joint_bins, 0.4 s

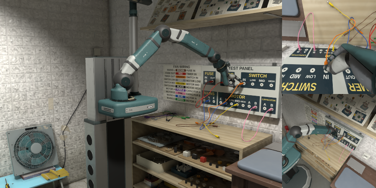R joints -66 35 82 23 -160, 385 652 304, 58 77 -26, -33 -7 -94, 0, tips 15 36 124, 16 59 126, 6 44 64. Torso joints 660. Base. Camera 1165 -829 457, -75 65 -14, 65 76 -1

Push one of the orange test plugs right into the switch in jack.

128 128 128 128 128 0 128 128 128 128 128 128 128 128 128 128 128 128 128
